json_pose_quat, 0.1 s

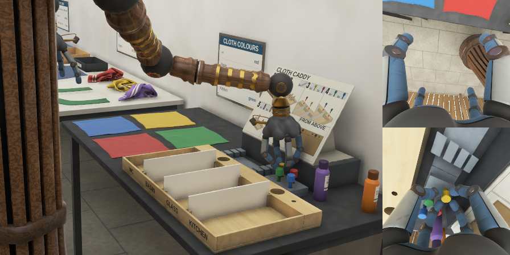R 689 -469 897, 9 -8 -99, 69 -72 12, 31, tips 0 -25 179, 25 0 179, 0 25 179, -25 0 179. L 465 426 1109, 0 0 -100, 42 -91 0, 195, tips 0 110 179, 110 0 179, 0 -110 179, -110 0 179. Base. Camera -902 -1104 1521, 81 52 -29, 55 -84 3
{"right": {"position": [0.689, -0.469, 0.897], "rotation": [0.055, 0.926, 0.372, 0.024], "gripper": 0.031, "thumb": [0.000, -0.025, 0.179], "index": [0.025, 0.000, 0.179], "middle": [0.000, 0.025, 0.179], "ring": [-0.025, 0.000, 0.179]}, "left": {"position": [0.465, 0.426, 1.109], "rotation": [0.001, 0.976, 0.216, -0.001], "gripper": 0.195, "thumb": [0.000, 0.110, 0.179], "index": [0.110, 0.000, 0.179], "middle": [0.000, -0.110, 0.179], "ring": [-0.110, 0.000, 0.179]}, "base": [0.000, 0.000, 0.000]}

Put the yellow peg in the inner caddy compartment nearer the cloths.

{"right": {"position": [0.689, -0.468, 0.895], "thumb": [0.000, -0.026, 0.179]}}
